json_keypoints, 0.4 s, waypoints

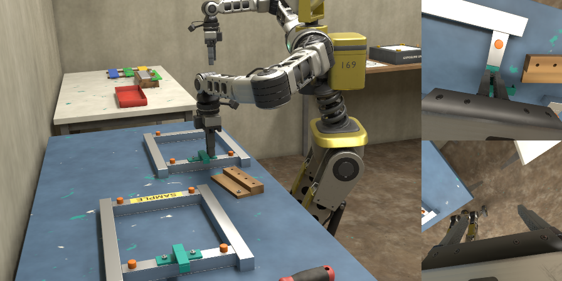R 403 -405 228, 0 0 -100, 0 -100 0, 110. L 362 256 52, 0 0 -100, -31 95 0, 9. Base. Camera 221 1638 533, 10 -95 -31, -100 -9 -5
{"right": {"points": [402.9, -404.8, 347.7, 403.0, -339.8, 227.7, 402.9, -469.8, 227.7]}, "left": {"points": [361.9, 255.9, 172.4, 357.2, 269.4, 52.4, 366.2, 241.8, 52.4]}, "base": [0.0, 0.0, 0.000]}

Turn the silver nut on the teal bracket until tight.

{"right": {"points": [402.9, -404.6, 347.8, 403.0, -339.7, 227.8, 402.8, -469.7, 227.9]}, "left": {"points": [361.6, 255.8, 172.8, 367.0, 264.0, 52.8, 355.7, 247.4, 52.8]}, "base": [0.6, 0.0, -0.001]}
